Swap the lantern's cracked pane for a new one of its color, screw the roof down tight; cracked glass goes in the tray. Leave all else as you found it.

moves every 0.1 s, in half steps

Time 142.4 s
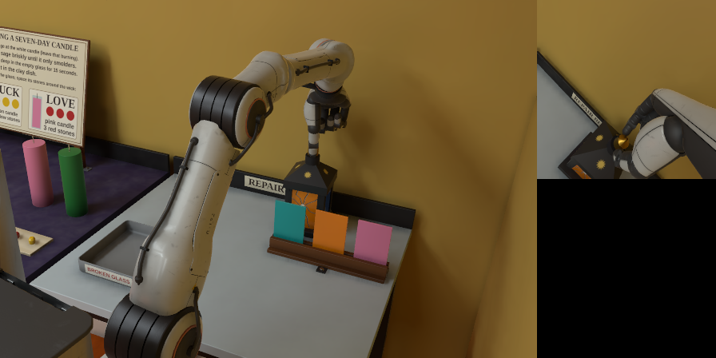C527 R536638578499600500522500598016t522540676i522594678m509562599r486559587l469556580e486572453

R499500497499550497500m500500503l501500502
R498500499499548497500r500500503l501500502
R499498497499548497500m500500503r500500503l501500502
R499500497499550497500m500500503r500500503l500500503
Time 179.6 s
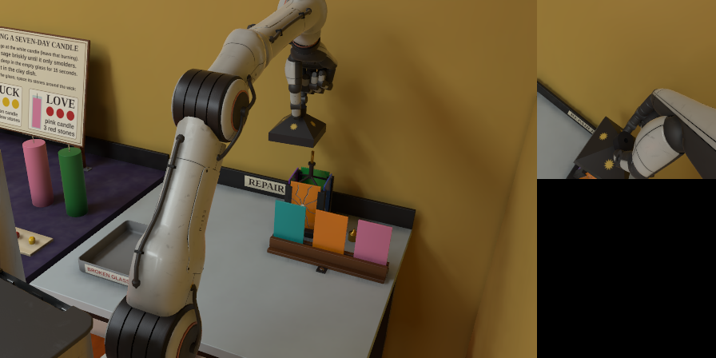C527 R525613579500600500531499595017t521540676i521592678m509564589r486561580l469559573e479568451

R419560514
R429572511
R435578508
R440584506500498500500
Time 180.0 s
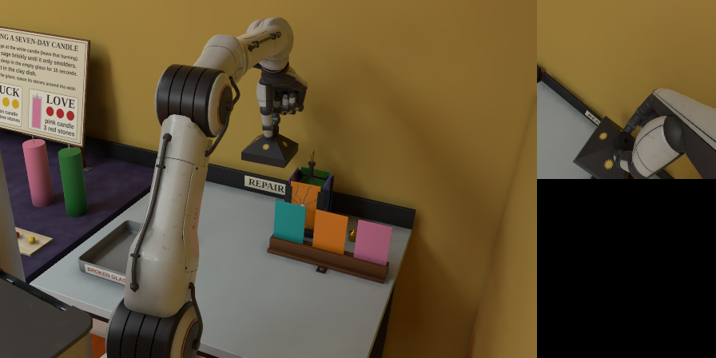C527 R507631582500600500529500596017t521540676i521592678m509564589r486561580l469559573e473566449

R447588505
R455588506
R461592504
R463596503501498503500
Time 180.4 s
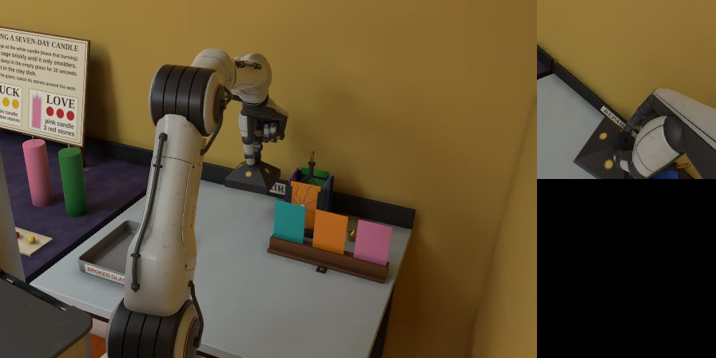C527 R497652584500600500528500596017t521540676i521592678m509564589r486561580l469559573e470567451

R469596501
R473590501
R479576502
R489556499
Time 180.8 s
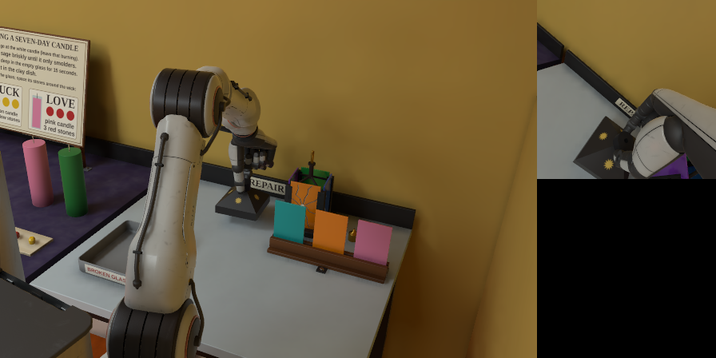C527 R491671585500600500528501596017t521540676i521592678m509564589r486561580l469559573e470569456

R496538498
R499528497
R499522497
R500520496
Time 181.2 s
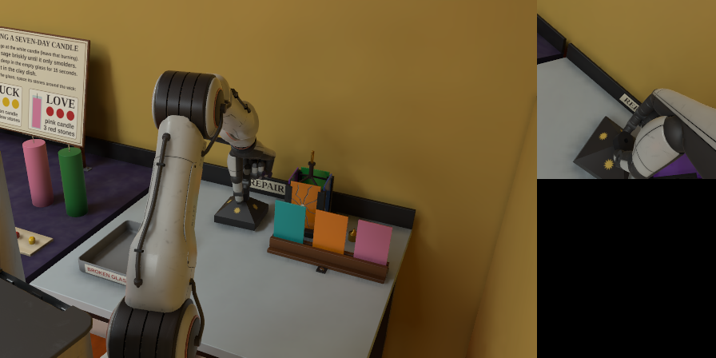C527 R490678585499600500528500596017t521540676i521592678m509564589r486561580l469559573e470571458

R502510496
R502500496501500498500
hold
hold
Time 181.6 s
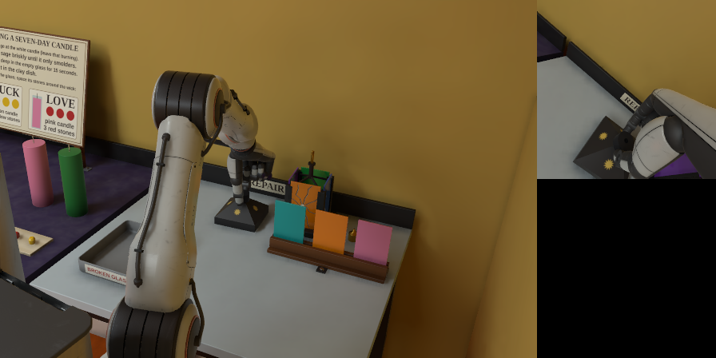C527 R491679585500600500528500596017t521540676i521592678m509564589r486561580l469559573e470571459

R501502498t500525493i504474492
Rt500509498i502491498
R502502496499498502500t500499500i500501500
R500498496t500499500i500501500
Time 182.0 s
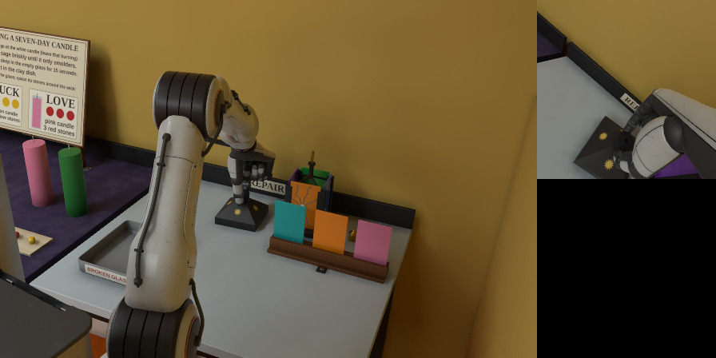C527 R491679585500600500527500596018t521539676i521593678m509564589r486561580l469559573e470571459

R500478496t500498500i500501500
R500452496t500498500i500501500
R503424497t500496500i500504500m500499503r500499502l500499502
R510410493501500503500m500499508r500498506l500500504
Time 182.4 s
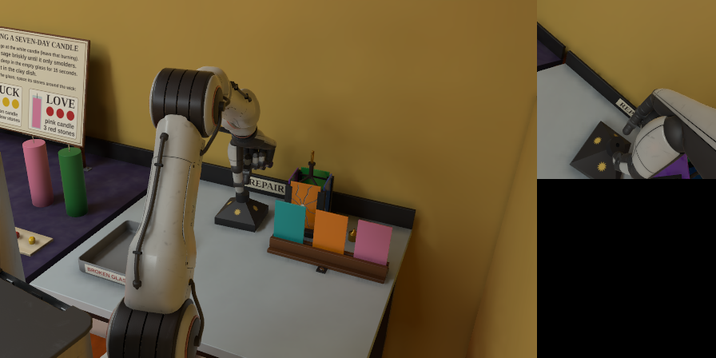C527 R491667585500600500527500596024t521535676i521597678m509563591r486560581l469559574e469569456

R526406486503502508500t500498500m500497510r500498505l500498504
R545408479505506513500m500497507r500498509l502496505
R564416470507506519500m500498506l501497505
R576424464510508522500m500500503r500499507l501500503
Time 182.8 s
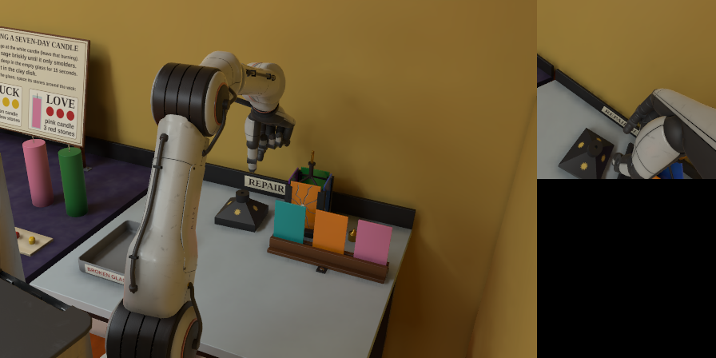C527 R501648580489599505531498595024t521534676i521599678m509560601r486557591l470555580e472565448

R584436461511508525500m500500503r500500503l500500503
R592444457510510527500m499501503r500500502
R596456454512510527500t500501500l500500503
R599466453513510530500
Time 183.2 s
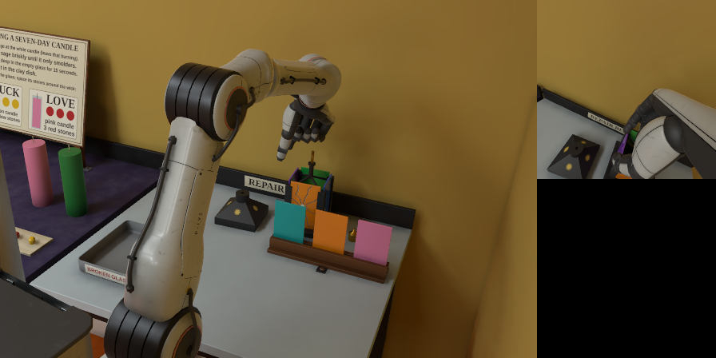C527 R521637571470594516538497592024t521534676i521599678m509560603r486557593l469555583e479563441

R592482457512510527500m500501502
R584498461509510524500l501500501
R563506467507508519500
R541508477505504513500m500501501
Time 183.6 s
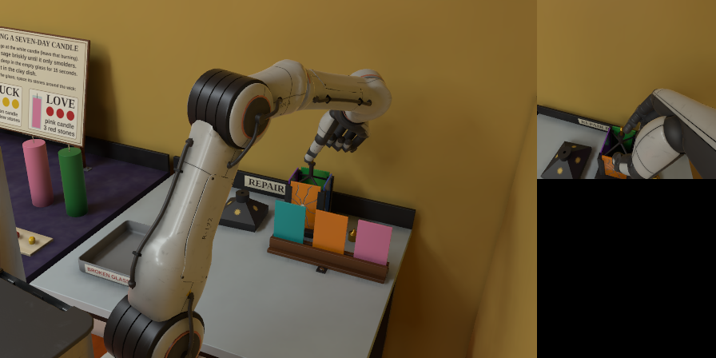C527 R536636564456586524544498590024t521535676i521599678m509561605r486557593l470556584e487565440

R518504489
hold
hold
hold
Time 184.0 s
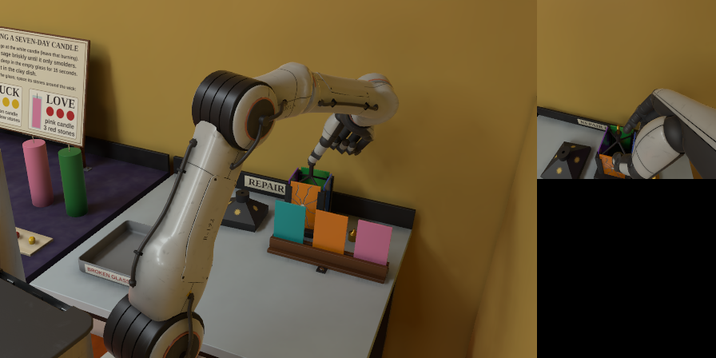C527 R538637564455586524544498590024t521535676i521599678m509562605r486557593l470556585e488566440

R499510497t500502500i500496499
R499520497t500508500i500491500
R499526497t500511500i500488500
R499524497t500511500i500489500
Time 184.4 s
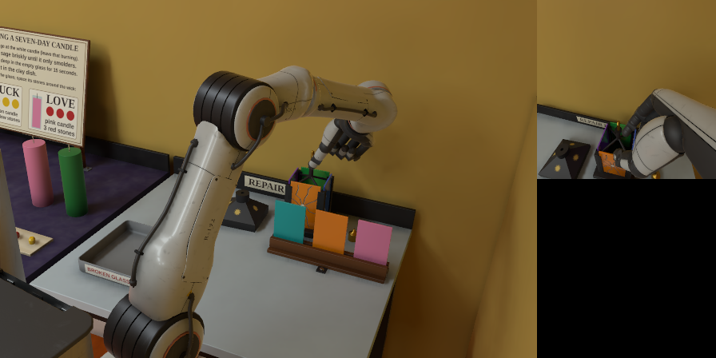C527 R538642564455586524544498590011t521543676i522589678m509562605r486557593l470556585e489566441

R499524497t501507499i501492498m500500499r500500499l500500499
R499522497t500499500i500498500m499500500r499500500l500500501
R499524497t500498500m499500500l500500501
R501522498t501510497i502489497m500500498r500500498l500500498
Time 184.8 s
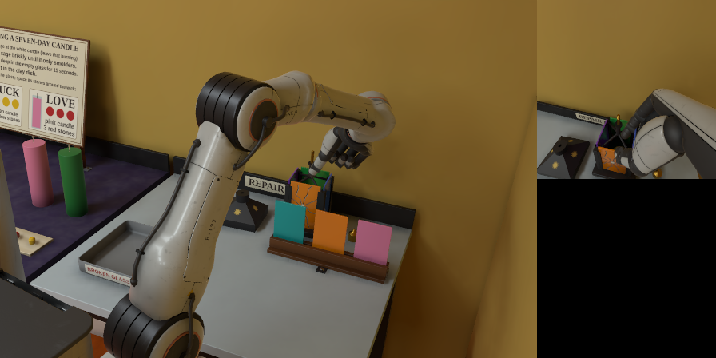C527 R538647564455586524544498590006t521546676i522585678m508562605r485557593l470556585e490567442

R499524497t500501500i500499500m501500500r500500501l501500500
R499524497t500504499i500495499r501500500l501500500
R496526500t501511497i502489496m500500497r500501497l500501498
R490528502t500498501i500501500m500500501r500500501l500500501
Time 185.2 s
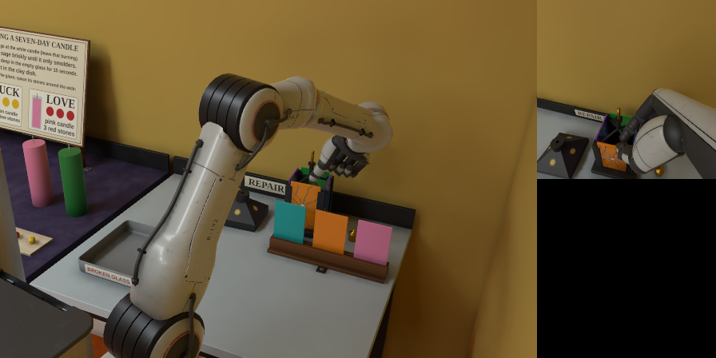C527 R537652564455586524544498590000t522553674i524576676m509562604r486558592l470556584e491568443

R485530504i498509502r500500501l500500501
R484528506i498511503
R484526506
R487522505
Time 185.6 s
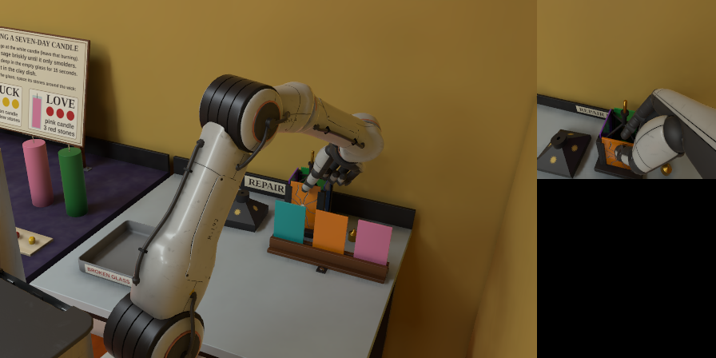C527 R534659565455586524544498590003t522548676i522585678m509562606r486557594l470556585e491568444

R492512503
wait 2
Rt500502500i500499500
R499498497t499504500i500497500
hold
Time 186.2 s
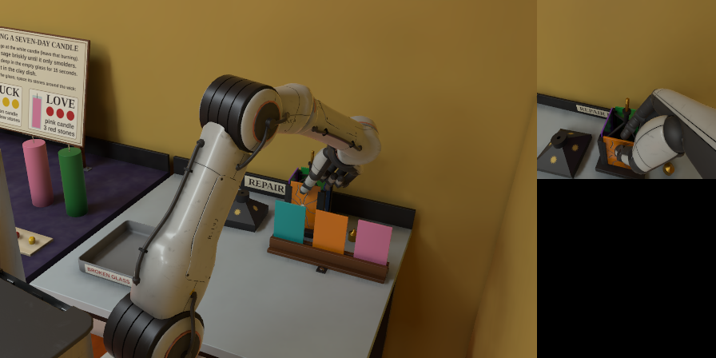C527 R533661566455586524544498590002t522549676i522584678m509562606r486557594l470556585e491569445

Rt500504500i501496500
Rt500503500i500496500
Rt500503500
Rt500503500i500496500
